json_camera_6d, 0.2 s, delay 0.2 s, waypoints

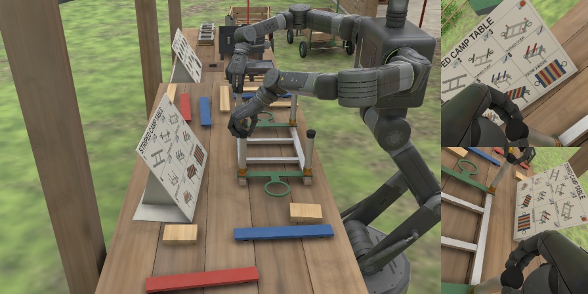R 79 -240 1824, 2 86 51, -38 47 -79, 21, tips 14 29 124, 24 64 125, 7 66 125, -10 41 60, -21 40 54. L 78 -47 1496, 1 86 50, 100 4 -9, 21, tips 16 -29 124, 23 -66 125, 6 -65 125, -10 -40 59, -21 -40 54. Base. Camera 1717, -1 -86 -51
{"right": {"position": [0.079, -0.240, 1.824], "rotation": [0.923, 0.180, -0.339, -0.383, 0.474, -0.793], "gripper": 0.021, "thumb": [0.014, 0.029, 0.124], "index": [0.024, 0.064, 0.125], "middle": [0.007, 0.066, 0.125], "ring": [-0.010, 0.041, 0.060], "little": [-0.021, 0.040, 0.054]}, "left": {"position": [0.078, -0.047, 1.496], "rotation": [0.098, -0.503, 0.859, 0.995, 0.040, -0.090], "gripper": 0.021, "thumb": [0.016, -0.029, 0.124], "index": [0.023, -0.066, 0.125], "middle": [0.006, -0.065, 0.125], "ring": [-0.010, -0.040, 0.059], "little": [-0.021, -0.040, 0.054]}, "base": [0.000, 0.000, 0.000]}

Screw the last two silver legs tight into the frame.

{"right": {"position": [0.079, -0.241, 1.824], "rotation": [0.561, 0.405, -0.722, -0.828, 0.293, -0.478], "gripper": 0.007, "thumb": [0.019, 0.058, 0.113], "index": [0.022, 0.050, 0.120], "middle": [0.006, 0.050, 0.119], "ring": [-0.010, 0.042, 0.057], "little": [-0.021, 0.041, 0.052]}, "left": {"position": [0.078, -0.048, 1.495], "rotation": [0.624, -0.405, 0.668, 0.781, 0.316, -0.538], "gripper": 0.006, "thumb": [0.017, -0.058, 0.113], "index": [0.021, -0.052, 0.120], "middle": [0.005, -0.052, 0.118], "ring": [-0.010, -0.041, 0.057], "little": [-0.021, -0.041, 0.052]}, "base": [0.000, 0.000, 0.000]}
